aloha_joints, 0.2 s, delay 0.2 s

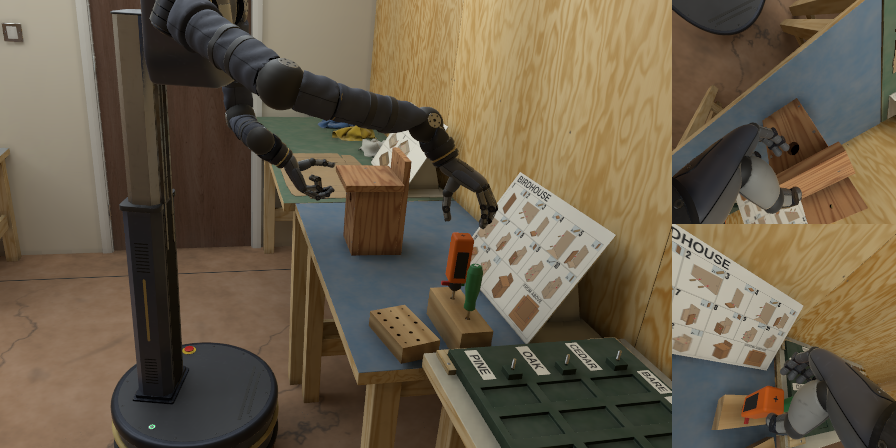R joints 66 39 -80 60 48 -48 46, 713 -349 263, 1 -5 -100, 98 -20 2, 58, tips 14 10 124, 21 83 126, 4 84 125, -13 84 122, -28 86 109. L joints 4 7 -69 100 -46 -87 -95, 397 16 211, 96 27 -1, 0 5 100, 54, tips 15 -13 125, 24 -82 125, 6 -82 125, -10 -40 66, -22 -40 59. Torso joints 937. Base. Camera 468 -1525 723, -3 92 -39, 100 5 6
[0.069, 0.115, -1.196, 1.750, -0.798, -1.526, -1.660, 0.56, 0.015, -0.013, 0.125, 0.024, -0.082, 0.125, 0.006, -0.082, 0.125, -0.010, -0.040, 0.066, -0.022, -0.040, 0.059, 1.157, 0.688, -1.392, 1.044, 0.831, -0.831, 0.796, 0.61, 0.014, 0.010, 0.124, 0.021, 0.083, 0.126, 0.004, 0.084, 0.125, -0.013, 0.084, 0.122, -0.028, 0.086, 0.109, 0.937, 0.000, 0.000, 0.000]

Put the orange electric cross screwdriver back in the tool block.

[0.012, 0.163, -1.135, 1.875, -0.772, -1.456, -1.495, 0.62, 0.015, -0.009, 0.124, 0.024, -0.084, 0.125, 0.006, -0.084, 0.125, -0.010, -0.040, 0.066, -0.022, -0.040, 0.060, 1.227, 0.724, -1.412, 1.117, 0.871, -0.900, 0.796, 0.63, 0.014, 0.009, 0.124, 0.021, 0.084, 0.126, 0.004, 0.084, 0.125, -0.013, 0.085, 0.122, -0.028, 0.087, 0.109, 0.937, 0.000, 0.000, 0.000]
